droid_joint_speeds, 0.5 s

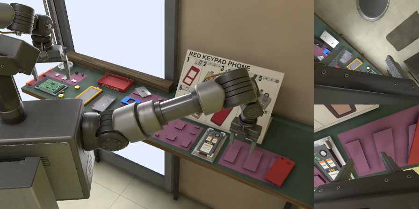R joints 9 114 -51 90 -48 24 -56, 233 -750 51, 0 0 -100, -62 -78 0, 74. L joints 155 -2 -118 104 -39 55 -154, 386 -16 331, 0 0 -100, 0 100 0, 110. Torso joints 803. Base. Camera -608 -363 941, 79 -4 -61, -6 -100 -1

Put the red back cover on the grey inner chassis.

[-0.04, -0.12, -0.40, -0.75, 0.19, 0.48, -0.34, 0.33, 0.00, 0.00, 0.00, 0.00, 0.00, 0.00, 0.00, 0.00, 0.000, 0.000, 0.000, 0.000]
